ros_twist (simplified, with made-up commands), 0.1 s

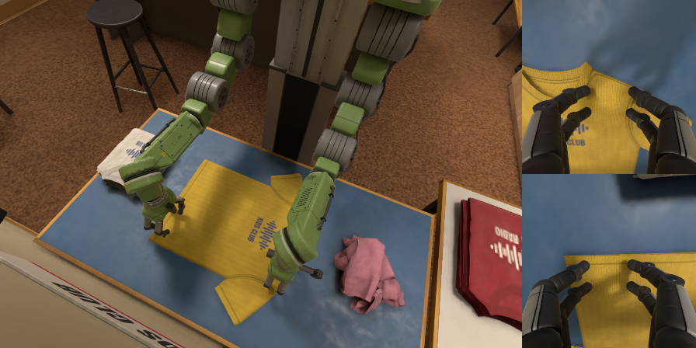R 577 -178 853, 0 0 -100, -100 -1 0, 53, tips 18 -35 147, 18 34 146, -18 35 146, -18 -35 146. L 571 190 853, 0 0 -100, 100 2 0, 54, tips 18 35 147, 18 -35 146, -18 -35 146, -18 35 146. Base. Camera 754 165 1615, -50 -18 -85, -42 91 6

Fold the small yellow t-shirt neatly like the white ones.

right_twist: {linear: {x: -0.001, y: 0.001, z: -0.025}, angular: {x: 0.00, y: 0.00, z: 0.00}}
right_gripper: {position: 0.053}
right_thumb: {thumb_x: 0.000, thumb_y: 0.000, thumb_z: 0.000}
right_index: {index_x: 0.000, index_y: 0.000, index_z: 0.000}
right_middle: {middle_x: 0.000, middle_y: 0.000, middle_z: 0.000}
right_ring: {ring_x: 0.000, ring_y: 0.000, ring_z: 0.000}
left_twist: {linear: {x: 0.002, y: -0.008, z: -0.024}, angular: {x: 0.00, y: 0.00, z: 0.00}}
left_gripper: {position: 0.054}
left_thumb: {thumb_x: 0.000, thumb_y: 0.000, thumb_z: 0.000}
left_index: {index_x: 0.000, index_y: 0.000, index_z: 0.000}
left_middle: {middle_x: 0.000, middle_y: 0.000, middle_z: 0.000}
left_ring: {ring_x: 0.000, ring_y: 0.000, ring_z: 0.000}
cmd_vel: {linear: {x: 0.000, y: 0.000}, angular: {z: 0.00}}
